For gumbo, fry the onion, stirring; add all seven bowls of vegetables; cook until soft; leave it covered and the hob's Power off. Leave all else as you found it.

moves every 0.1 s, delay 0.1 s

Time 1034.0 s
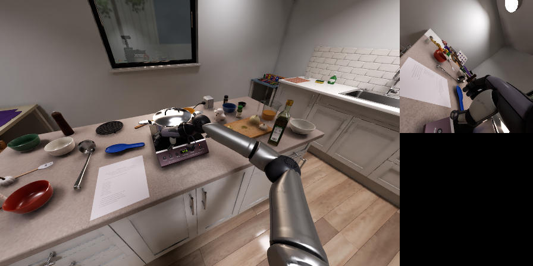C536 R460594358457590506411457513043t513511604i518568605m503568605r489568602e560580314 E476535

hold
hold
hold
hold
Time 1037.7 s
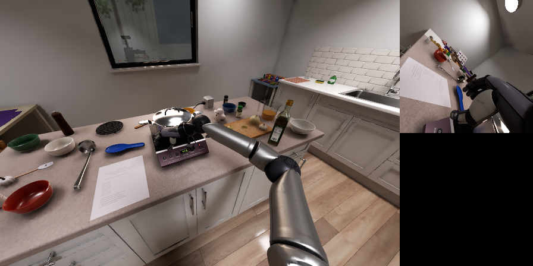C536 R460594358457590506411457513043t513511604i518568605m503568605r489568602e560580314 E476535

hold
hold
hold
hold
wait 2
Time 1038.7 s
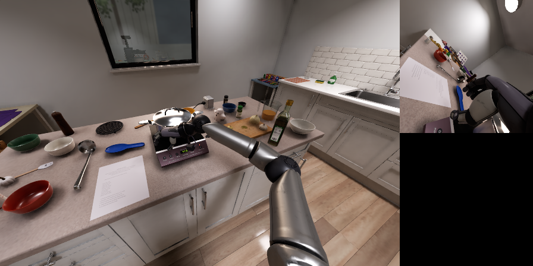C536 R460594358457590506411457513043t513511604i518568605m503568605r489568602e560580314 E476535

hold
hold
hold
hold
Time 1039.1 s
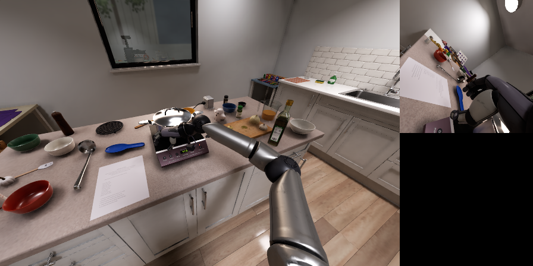C536 R460594358457590506411457513043t513511604i518568605m503568605r489568602e560580314 E476535

hold
hold
hold
hold
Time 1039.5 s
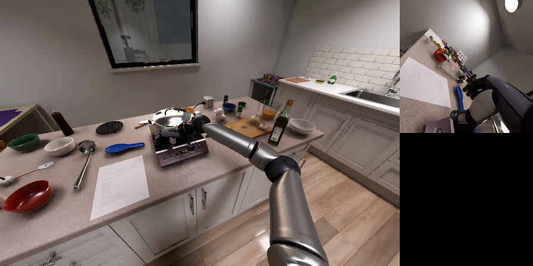C536 R460594358457590506411457513043t513511604i518568605m503568605r489568602e560580314 E476535

hold
hold
hold
hold
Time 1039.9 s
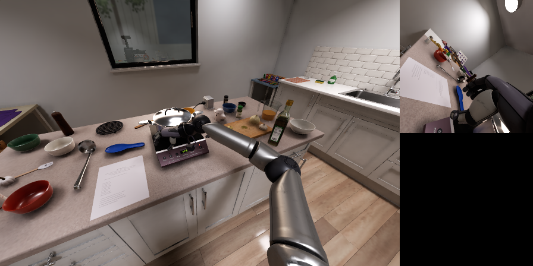C536 R460594358457590506411457513043t513511604i518568605m503568605r489568602e560580314 E476535

hold
hold
hold
hold
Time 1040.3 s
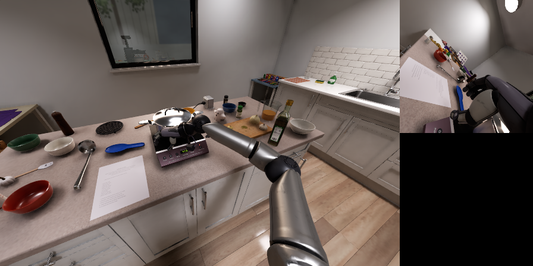C536 R460594358457590506411457513043t513511604i518568605m503568605r489568602e560580314 E476535

hold
hold
hold
hold
hold
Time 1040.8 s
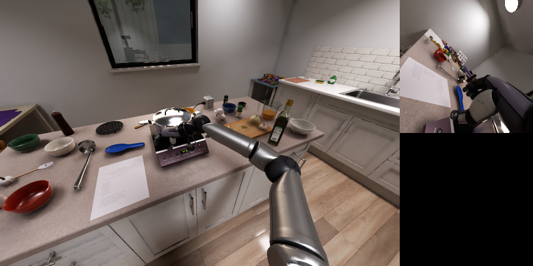C536 R460594358457590506411456513043t513511604i518568605m503568605r489568602e560580314 E476535

hold
hold
hold
hold
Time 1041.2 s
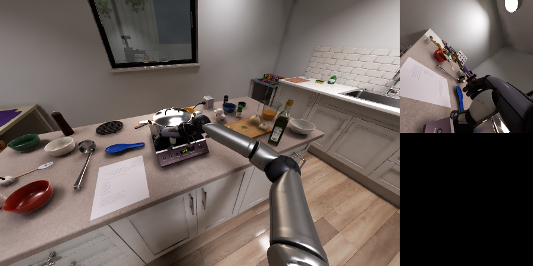C536 R460594358457590506411456513043t513511604i518568605m503568605r489568602e560580314 E476535

hold
hold
hold
hold
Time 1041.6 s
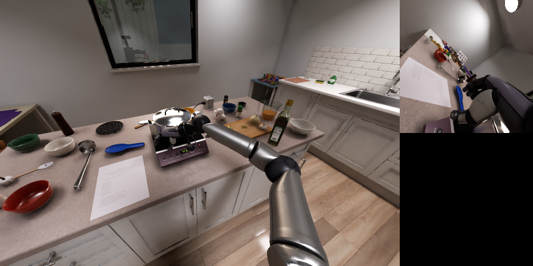C536 R460594358457590506411457513043t513511604i518568605m503568605r489568602e560580314 E476535

hold
hold
hold
hold
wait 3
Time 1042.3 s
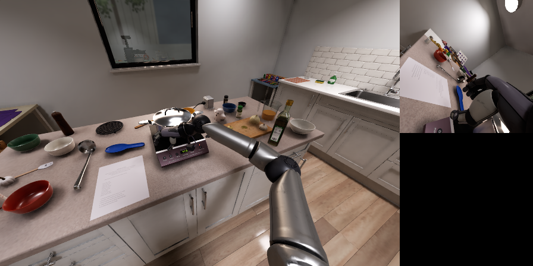C536 R460594358457590506411456513043t513511604i518568605m503568605r489568602e560580314 E476535

hold
hold
hold
hold
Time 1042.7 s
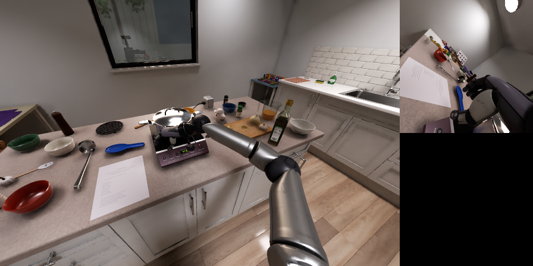C536 R460594358457590506411457513043t513511604i518568605m503568605r489568602e560580314 E476535

hold
hold
hold
hold
hold
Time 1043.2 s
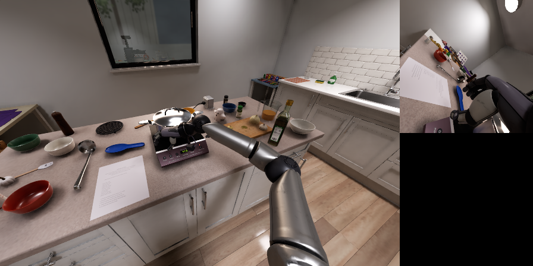C536 R460594358457590506411457513043t513511604i518568605m503568605r489568602e560580314 E476535

hold
hold
hold
hold
hold
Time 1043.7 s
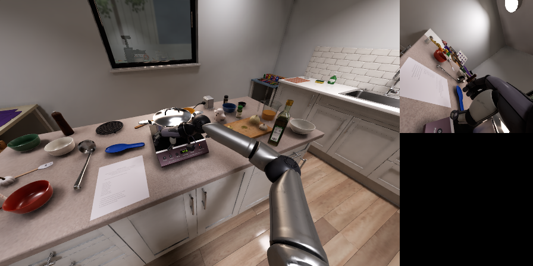C536 R460594358457590506411456513043t513511604i518568605m503568605r489568602e560580314 E476535

hold
hold
hold
hold
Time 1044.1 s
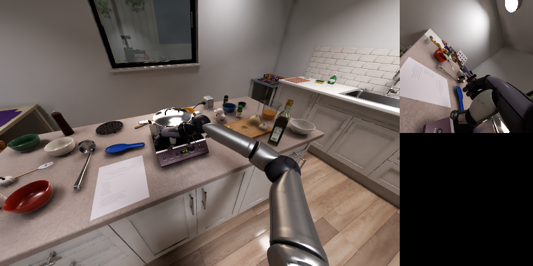C536 R460594358457590506411457513043t513511604i518568605m503568605r489568602e560580314 E476535

hold
hold
hold
hold
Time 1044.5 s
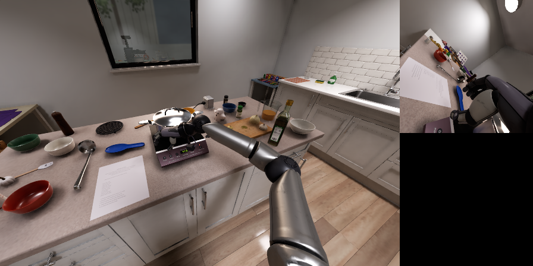C536 R460594358457590506411457513043t513511604i518568605m503568605r489568602e560580314 E476535

hold
hold
hold
hold
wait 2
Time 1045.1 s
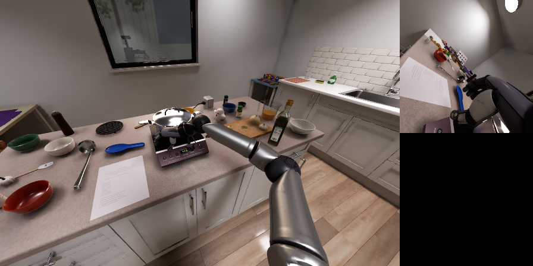C536 R460594358457590506411456513043t513511604i518568605m503568605r489568602e560580314 E476535

hold
hold
hold
hold
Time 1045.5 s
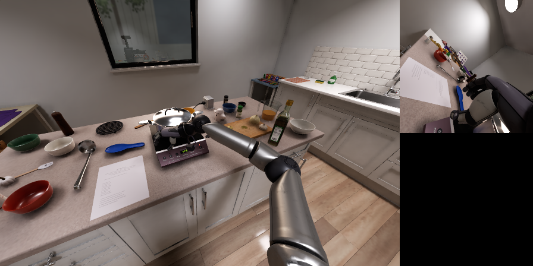C536 R460594358457590506411456513043t513511604i518568605m503568605r489568602e560580314 E476535

hold
hold
hold
hold
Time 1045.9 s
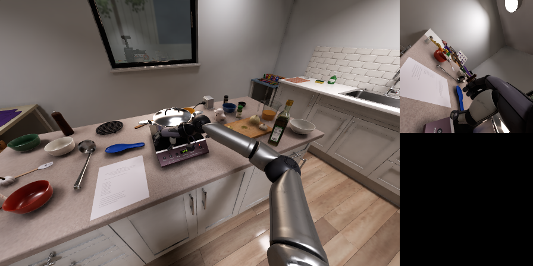C536 R460594358457590506411456513043t513511604i518568605m503568605r489568602e560580314 E476535

hold
hold
hold
hold
hold
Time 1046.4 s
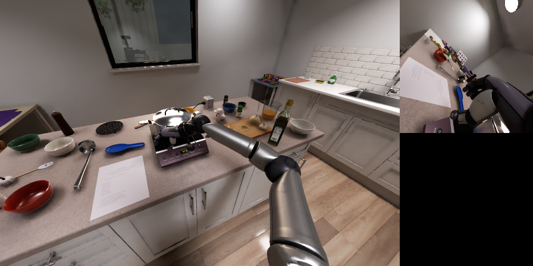C536 R460594358457590506411457513043t513511604i518568605m503568605r489568602e560580314 E476535

hold
hold
hold
hold
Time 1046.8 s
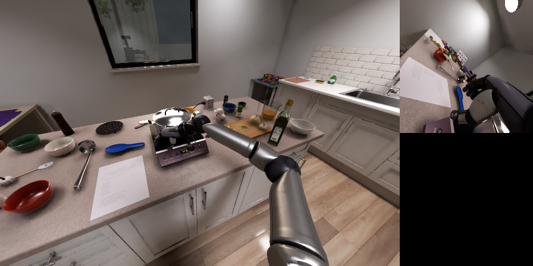C536 R460594358457590506411456513043t513511604i518568605m503568605r489568602e560580314 E476535

hold
hold
hold
hold
hold
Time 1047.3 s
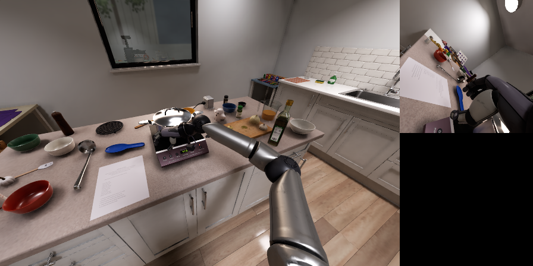C536 R460594358457590506411456513043t513511604i518568605m503568605r489568602e560580314 E476535

hold
hold
hold
hold
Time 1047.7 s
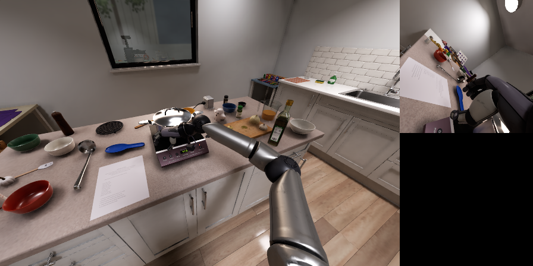C536 R460594358457590506411457513043t513511604i518568605m503568605r489568602e560580314 E476535

hold
hold
hold
hold
hold
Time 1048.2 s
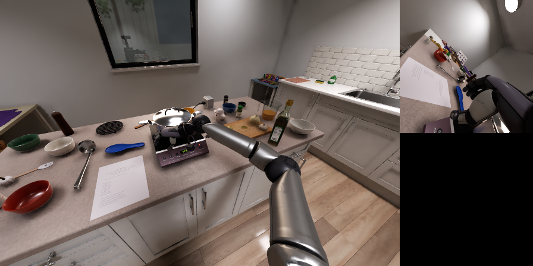C536 R460594358457590506411457513043t513511604i518568605m503568605r489568602e560580314 E476535

hold
hold
hold
hold
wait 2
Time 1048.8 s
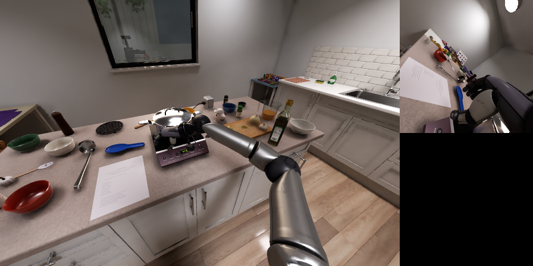C536 R460594358457590506411456513043t513511604i518568605m503568605r489568602e560580314 E476535

hold
hold
hold
hold
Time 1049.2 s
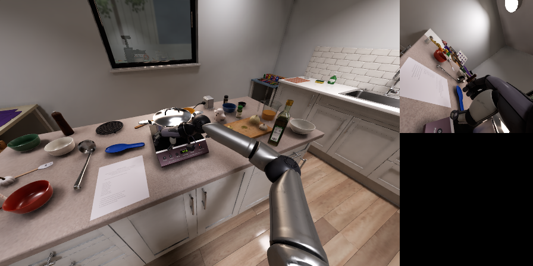C536 R460594358457590506411457513043t513511604i518568605m503568605r489568602e560580314 E476535

hold
hold
hold
hold
hold
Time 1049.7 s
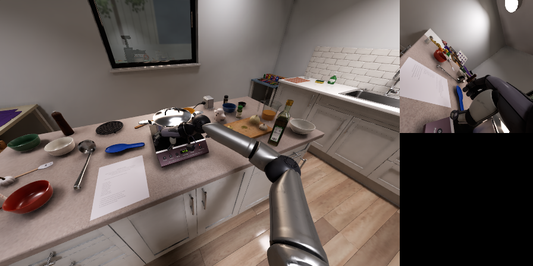C536 R460594358457590506411457513043t513511604i518568605m503568605r489568602e560580314 E476535

hold
hold
hold
hold
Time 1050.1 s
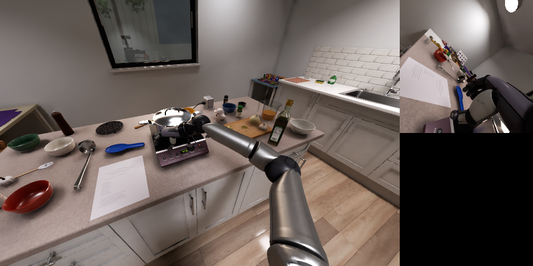C536 R460594358457590506411456513043t513511604i518568605m503568605r489568602e560580314 E476535

hold
hold
hold
hold
hold
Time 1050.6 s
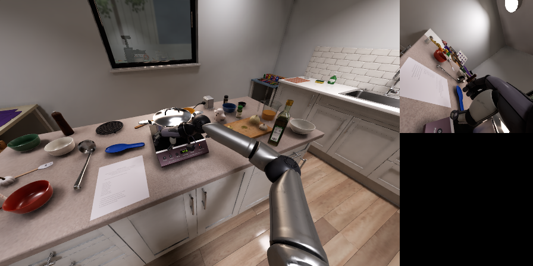C536 R460594358457590506411456513043t513511604i518568605m503568605r489568602e560580314 E476535

hold
hold
hold
hold
hold
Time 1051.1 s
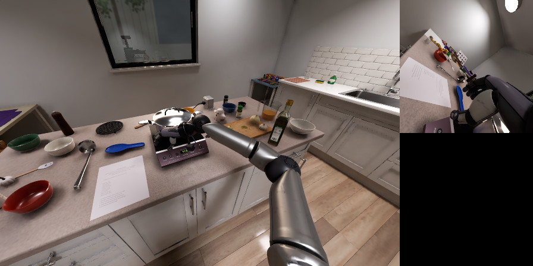C536 R460594358457590506411457513043t513511604i518568605m503568605r489568602e560580314 E476535

hold
hold
hold
hold
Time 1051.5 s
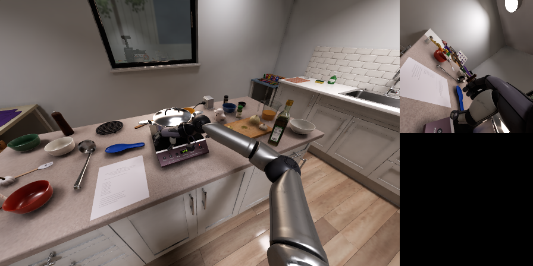C536 R460594358457590506411457513043t513511604i518568605m503568605r489568602e560580314 E476535

hold
hold
hold
hold
hold
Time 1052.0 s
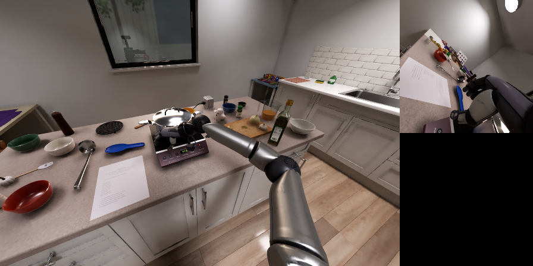C536 R460594358457590506411456513043t513511604i518568605m503568605r489568602e560580314 E476535

hold
hold
hold
hold
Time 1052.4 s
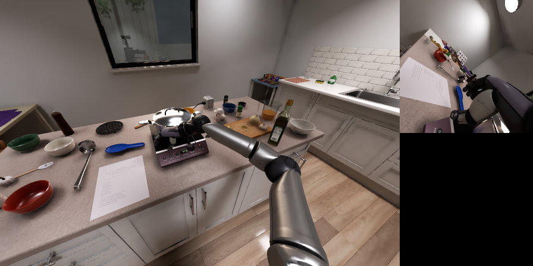C536 R460594358457590506411457513043t513511604i518568605m503568605r489568602e560580314 E476535

hold
hold
hold
hold
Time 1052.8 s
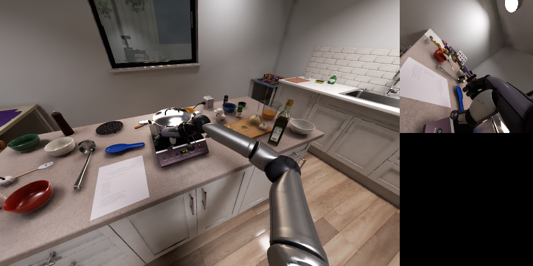C536 R460594358457590506411457513043t513511604i518568605m503568605r489568602e560580314 E476535

hold
hold
hold
hold
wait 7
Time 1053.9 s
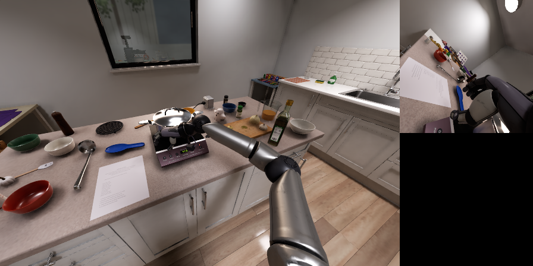C536 R460594358457590506411457513043t513511604i518568605m503568605r489568602e560580314 E476535

hold
hold
hold
hold
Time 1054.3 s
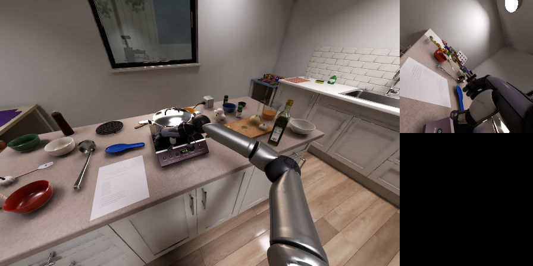C536 R460594358457590506411457513043t513511604i518568605m503568605r489568602e560580314 E476535

hold
hold
hold
hold
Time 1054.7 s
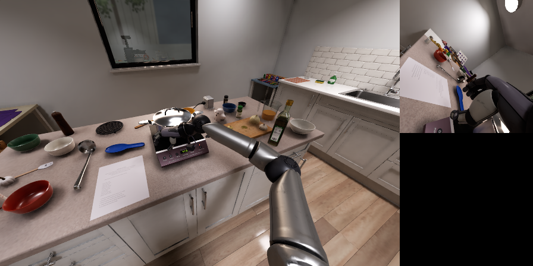C536 R460594358457590506411457513043t513511604i518568605m503568605r489568602e560580314 E476535

hold
hold
hold
hold
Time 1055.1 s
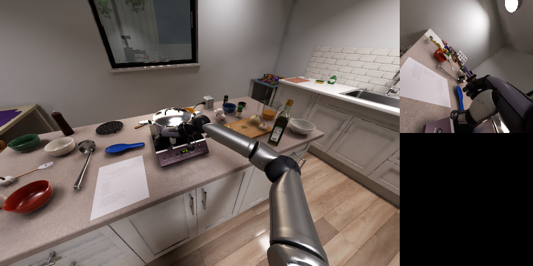C536 R460594358457590506411456513043t513511604i518568605m503568605r489568602e560580314 E476535

hold
hold
hold
hold
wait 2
